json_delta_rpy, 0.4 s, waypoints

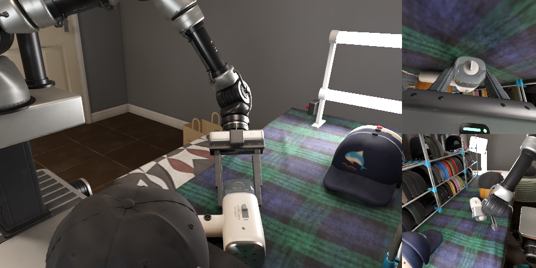R 510 272 26, 46 -56 -69, 81 57 8, 72. Camera 767 -202 417, -57 72 -40, 78 62 2

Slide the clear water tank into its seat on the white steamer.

{"arm": {"position": {"x": -1.5, "y": 2.1, "z": 0.0}, "rotation": {"roll": 0.0, "pitch": 0.1, "yaw": 0.0}, "grip": 0.70}}
